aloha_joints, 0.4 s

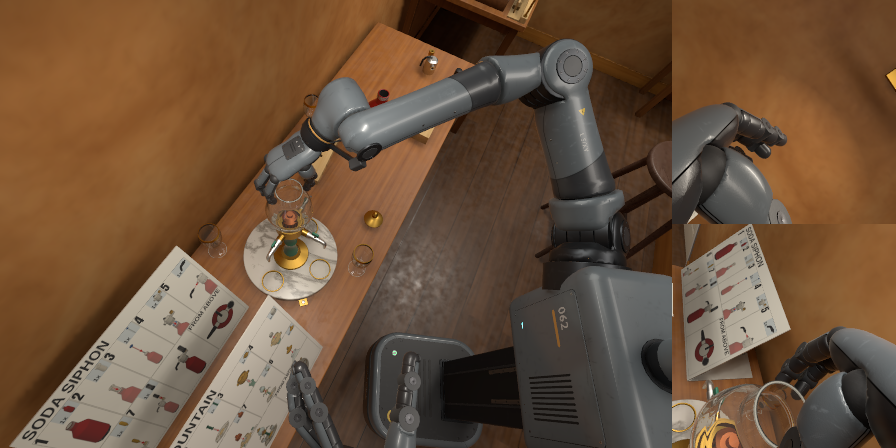R joints -54 133 57 100 116 -42 5, 606 -290 377, 0 -1 -100, 90 44 -1, 59, tips 17 9 124, 27 83 125, 6 84 125, -13 40 64. L joints 31 49 7 130 -114 49 -77, 477 55 617, 20 -98 7, -98 -20 -2, 96, tips 17 13 122, 29 -106 123, 6 -107 125, -18 -107 121. Torso joints 727. Base. Camera 537 85 1012, -5 -44 -90, -99 -10 10
[0.541, 0.855, 0.119, 2.267, -1.985, 0.863, -1.338, 1.00, 0.017, 0.013, 0.122, 0.029, -0.106, 0.123, 0.006, -0.107, 0.125, -0.018, -0.107, 0.121, -0.945, 2.317, 0.989, 1.748, 2.029, -0.732, 0.080, 0.61, 0.017, 0.009, 0.124, 0.027, 0.083, 0.125, 0.006, 0.084, 0.125, -0.013, 0.040, 0.064, 0.727, 0.000, 0.000, 0.000]

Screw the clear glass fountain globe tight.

[0.538, 0.856, 0.122, 2.267, -1.982, 0.862, -1.340, 1.00, 0.017, 0.013, 0.122, 0.029, -0.106, 0.124, 0.006, -0.107, 0.125, -0.018, -0.107, 0.121, -1.181, 2.457, 1.225, 1.329, 2.565, -1.082, -0.919, 0.60, 0.017, 0.009, 0.124, 0.027, 0.083, 0.125, 0.006, 0.084, 0.125, -0.013, 0.040, 0.067, 0.727, 0.000, 0.000, 0.000]
